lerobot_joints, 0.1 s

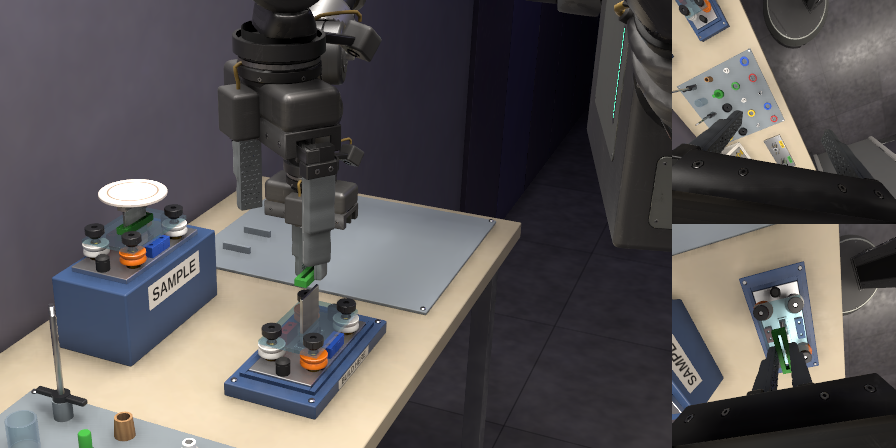R joints 93 10 -111 102 -69 -1 107, 472 -82 136, 0 0 -100, -96 27 0, 16. L joints 147 47 -133 123 -73 32 -166, 419 361 399, 0 0 -100, -61 79 0, 110. Torso joints 895. Camera 267 1093 728, 13 -90 -41, -99 -15 1
{"right_j1.pos": 93.3, "right_j2.pos": 10.4, "right_j3.pos": -111.2, "right_j4.pos": 102.2, "right_j5.pos": -69.3, "right_j6.pos": -1.1, "right_j7.pos": 106.6, "right_grip.pos": 15, "left_j1.pos": 147.3, "left_j2.pos": 47.2, "left_j3.pos": -132.9, "left_j4.pos": 122.8, "left_j5.pos": -73.5, "left_j6.pos": 31.8, "left_j7.pos": -166.3, "left_grip.pos": 100, "t1.pos": 894.9}

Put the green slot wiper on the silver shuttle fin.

{"right_j1.pos": 91.9, "right_j2.pos": 9.8, "right_j3.pos": -111.5, "right_j4.pos": 101.0, "right_j5.pos": -68.7, "right_j6.pos": -2.1, "right_j7.pos": 105.9, "right_grip.pos": 8, "left_j1.pos": 147.3, "left_j2.pos": 47.1, "left_j3.pos": -132.8, "left_j4.pos": 122.9, "left_j5.pos": -73.4, "left_j6.pos": 31.8, "left_j7.pos": -166.0, "left_grip.pos": 100, "t1.pos": 895.2}
